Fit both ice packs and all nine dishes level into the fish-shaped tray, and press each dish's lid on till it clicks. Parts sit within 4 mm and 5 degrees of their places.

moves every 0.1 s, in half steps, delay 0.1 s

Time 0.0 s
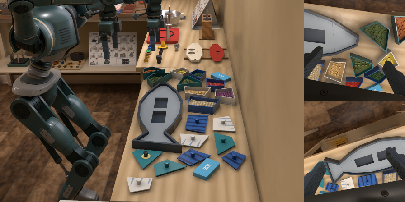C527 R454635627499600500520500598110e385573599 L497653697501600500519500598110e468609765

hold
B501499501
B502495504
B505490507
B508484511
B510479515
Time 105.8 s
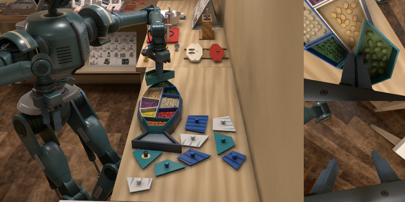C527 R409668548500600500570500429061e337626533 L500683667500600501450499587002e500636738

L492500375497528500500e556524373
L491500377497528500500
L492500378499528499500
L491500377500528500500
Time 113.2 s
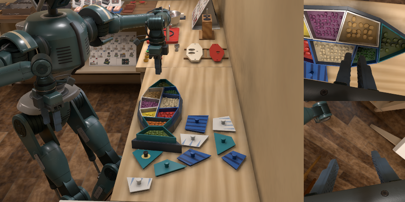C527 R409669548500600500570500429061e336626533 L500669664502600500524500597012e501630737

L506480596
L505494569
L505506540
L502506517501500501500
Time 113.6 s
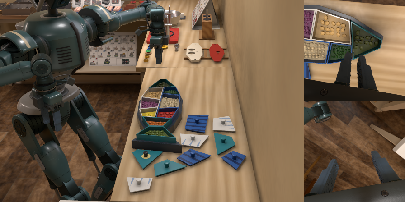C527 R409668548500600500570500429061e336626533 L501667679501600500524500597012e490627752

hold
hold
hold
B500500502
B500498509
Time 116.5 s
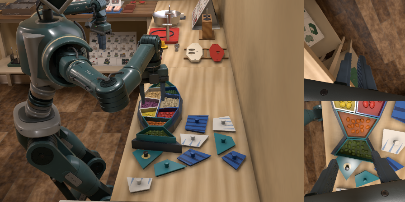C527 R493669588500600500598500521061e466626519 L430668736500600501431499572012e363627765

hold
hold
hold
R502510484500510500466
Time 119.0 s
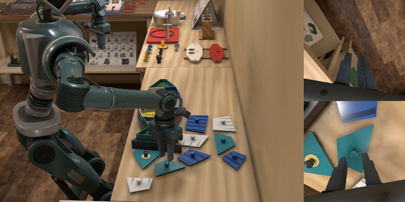C527 R502701541499600499573500432027e440621508 L430668736500600501431499572012e363627765

R500532500
R500526500
R500514500
hold
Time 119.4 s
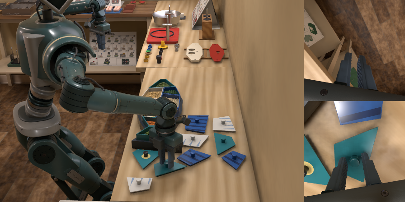C527 R502708541499600499573500432027e442621508 L430668736500600501431499572012e363627765

hold
R500500500500500500473
hold
hold
hold
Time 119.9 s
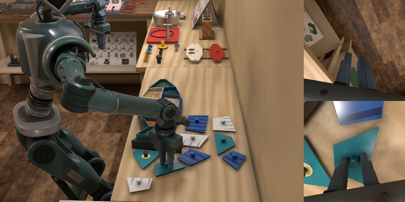C527 R502708541499600499573500432017e442621508 L430668736500600501431499572012e363627765

hold
hold
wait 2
R500480500
R499456504500496500500
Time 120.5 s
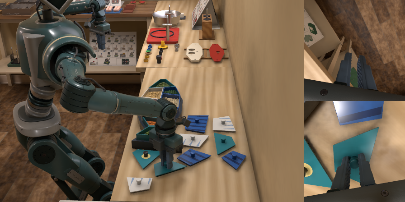C527 R502707541499600499573500432016e441621508 L430668736500600501431499572012e363627765

R496432516500482500500
R495420530500464500500
R493436544500444500500
R492462556500430502500e516512502
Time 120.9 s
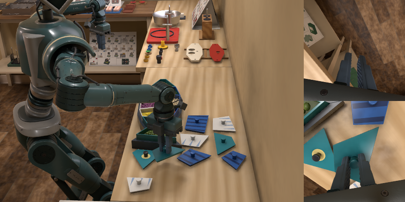C527 R501692546500600499588499453016e439620508 L430668736500600501431499572012e363627765

R492484564500422502500e528516505
R492494564500420500500e530514505
R490500564500422500500
R492500566500422500500
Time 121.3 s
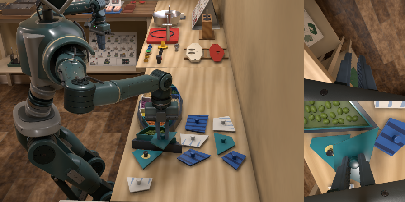C527 R499689560500600499600500509016e445623509 L430668736500600501431499572012e363627765

R492500566502420500500
R492498564502420500500
R490498564500422500500
R490500564500422500500
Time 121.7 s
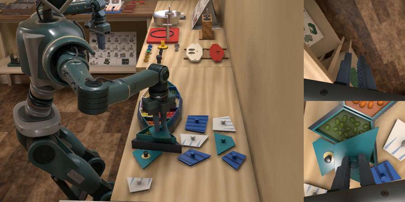C527 R497689574500600500577500563016e455626512 L430668736500600501431499572012e363627765

R492500564500422500500
R493500562500422500500
R490498564500422500500
R491500562500424500500
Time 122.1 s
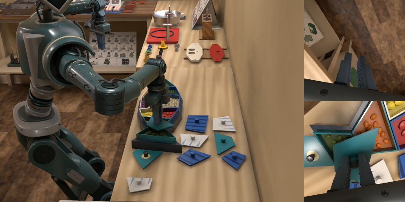C527 R495689588500600500529500596016e466630518 L430668736500600501431499572012e363627765

R493502552500434500500e545510534
R494504542500446500500
R497506530500462500500
R497510520500474500500
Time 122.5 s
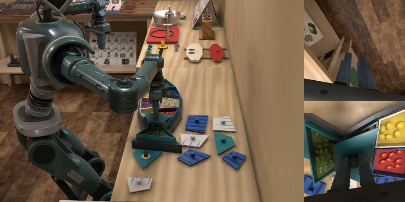C527 R494690597500600500488500599016e474632525 L430668736500600501431499572012e363627765

R499508510
R499502504500496500500
hold
hold
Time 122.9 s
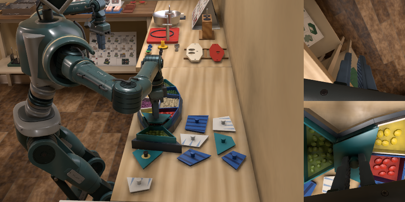C527 R494691598500600499482501598016e475633526 L430668736500600501431499572012e363627765

R500500500
R502504500
R501508502
R501510502
R500510500
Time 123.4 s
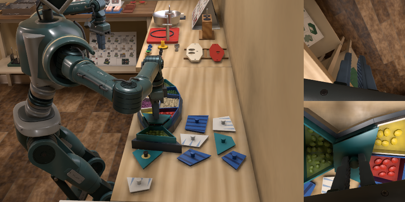C527 R494692599500600500482500598016e475633526 L430668736500600501431499572012e363627765

R500510500
R500512500
R500510500
R500508500
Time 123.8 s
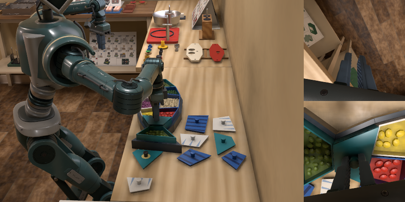C527 R494695599500600499482501598016e475634526 L430668736500600501431499572012e363627765

R500508500
R500510500
R500514500
R500516500
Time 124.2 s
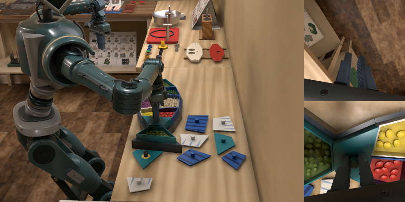C527 R494695599500600500482501598016e475634526 L430668736500600501431499572012e363627765

R502500500
R500500500
hold
hold
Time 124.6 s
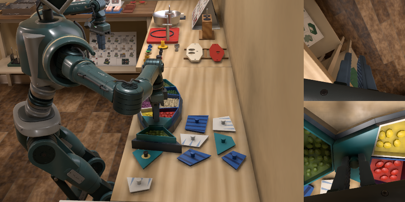C527 R494695599500600500482500598016e475634526 L430668736500600501431499572012e363627765

hold
hold
R500500500500500500511
hold
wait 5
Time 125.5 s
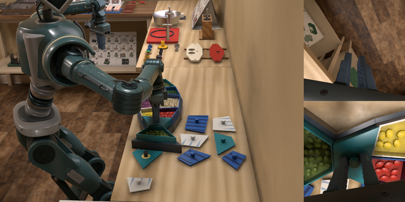C527 R494695599500600500482500598027e475634526 L430668736500600501431499572012e363627765

hold
R500480500
R500462498500502500500
R510456486500512500500
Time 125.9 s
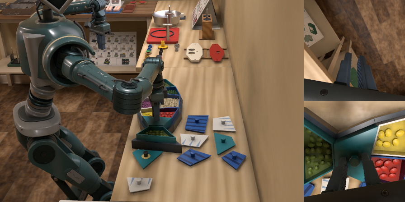C527 R494691598500600500483500599027e475633526 L430668736500600501431499572012e363627765

R523466467500526500500
R542486438500544500500
R558508418500560502500
R567520406500568500500
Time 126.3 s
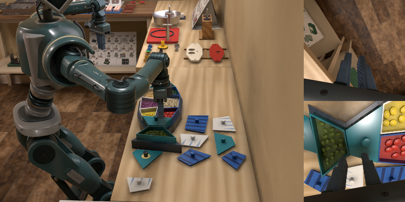C527 R502687587500600499513501599027e468630520 L430668736500600501431499572012e363627765

R570522402500572500500
R568520402500572500500
R568518404500570500500
R562520410500566500500
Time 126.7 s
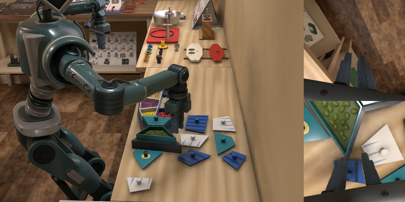C527 R517692566499600500562501578027e462629516 L430668736500600501431499572012e363627765

R553522422498556500500
R535526451499536498500
R516530479499516498500
R505520497
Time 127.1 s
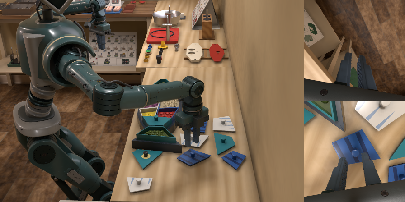C527 R525697554499600500582501557027e462629516 L430668736500600501431499572012e363627765

hold
hold
hold
R500514500
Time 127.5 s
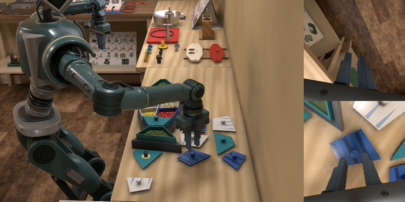C527 R525698554500600499582501557027e462629516 L430668736500600501431499572012e363627765

R500526500
R500534500
R500534500
R500532500
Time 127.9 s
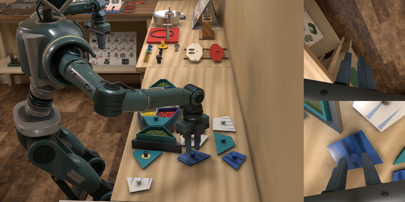C527 R525705554499600499582501557027e463631517 L430668736500600501431499572012e363627765

R502524500500498500500
R500514500
hold
hold
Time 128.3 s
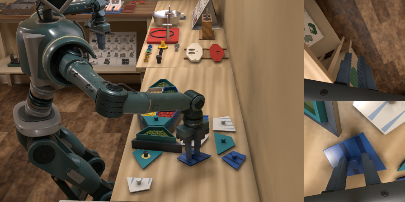C527 R525708554499600499581501558027e464631517 L430668736500600501431499572012e363627765

R500500500500500500473
hold
hold
hold
hold
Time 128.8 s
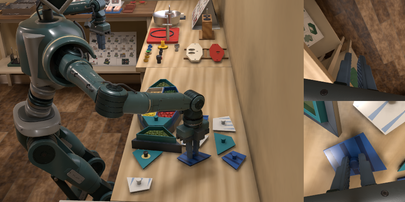C527 R525708554499600499581501558016e464631517 L430668736500600501431499572012e363627765

hold
R500478500
R500456500
R500432502
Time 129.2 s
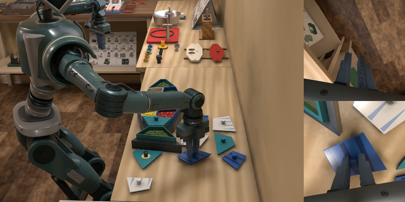C527 R525704554499600499581501558016e463630517 L430668736500600501431499572012e363627765

R498420508502498500500
R488432532502490500500
R478454563500482502500
R471474592498474501500
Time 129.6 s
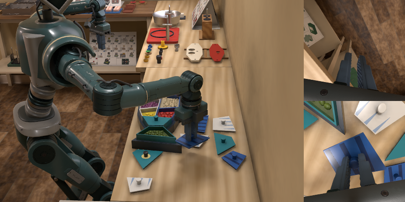C527 R523690561499600500577501564016e463629517 L430668736500600501431499572012e363627765

R467484607500470500500e541504525
R461488614500468500500
R461486616500468500500
R461488616500466500500
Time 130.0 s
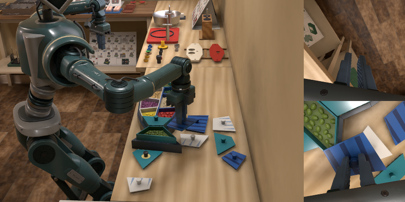C527 R515687585500600499560501580016e472631524 L430668736500600501431499572012e363627765

R463488614502466500500
R464488611502468500500
R466492603500470500500
R474506578500478500500
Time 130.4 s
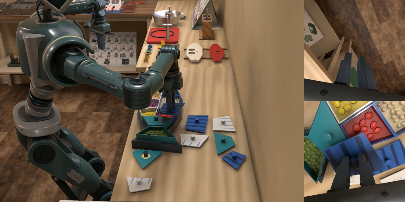C527 R507684609500600499539501592016e485634537 L430668736500600501431499572012e363627765

R483524551500486500500
R492534523
R499534506
R500522500
